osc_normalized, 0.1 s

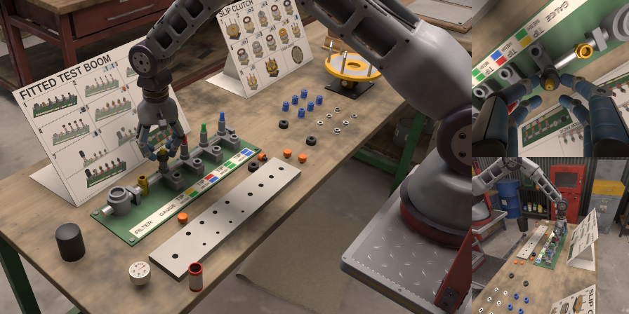R 865 128 895, -1 0 -100, 54 84 -1, 27, tips 19 -22 147, 18 22 147, -18 21 147, -18 -22 146. Base. Camera 162 734 1576, 48 -63 -61, -78 -63 3

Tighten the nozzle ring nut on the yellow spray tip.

[0.002, -0.002, 0.000, 0.001, 0.001, 0.030, 0.83, -0.006, -0.047, 0.000, 0.000, -0.016, 0.001, 0.000, -0.018, 0.000, 0.000, -0.015, 0.000, 0.000, 0.000, 0.000]
